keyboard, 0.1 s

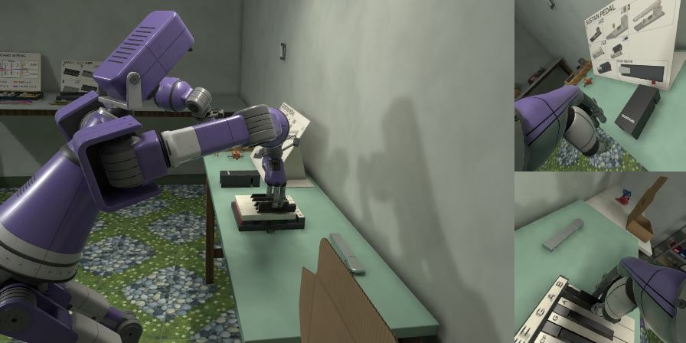R 85 512 1249, 0 99 12, 11 12 -99, 6, tips 15 36 124, 24 57 126, 6 58 125, -10 42 56. L -141 441 1563, 0 100 1, -28 1 -96, 27, tips 15 -26 125, 23 -67 125, 6 -68 125, -10 -40 66. Base. Camera 1415, 1 32 95, 100 -5 0

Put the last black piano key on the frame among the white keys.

R> f2 x6
